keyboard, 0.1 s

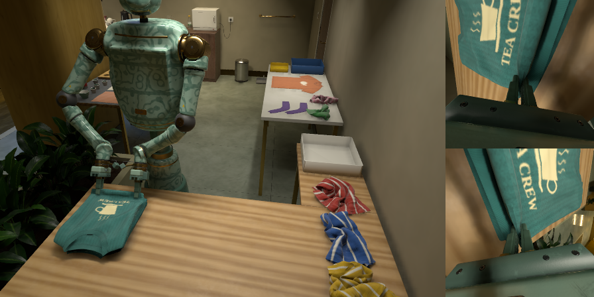R -603 938 1163, -8 80 -60, -10 -60 -79, 7. L -412 939 1138, -8 80 -59, 11 60 79, 7. Base. Camera 1801, 0 51 86, 100 0 0

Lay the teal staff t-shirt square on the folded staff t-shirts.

R> x3 L> x3
